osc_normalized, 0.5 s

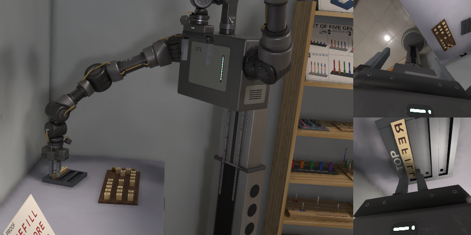R 530 -492 785, 0 0 -100, -60 80 0, 21. L 299 105 1378, 0 0 -100, 0 -100 0, 110. Camera 1383 1297 1562, -63 -74 -24, -77 63 8

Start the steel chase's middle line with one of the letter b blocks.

[-0.001, 0.006, 0.008, 0.007, 0.002, -0.001, 0.35, 0.000, 0.000, 0.000, 0.000, 0.000, 0.000, -1.00]
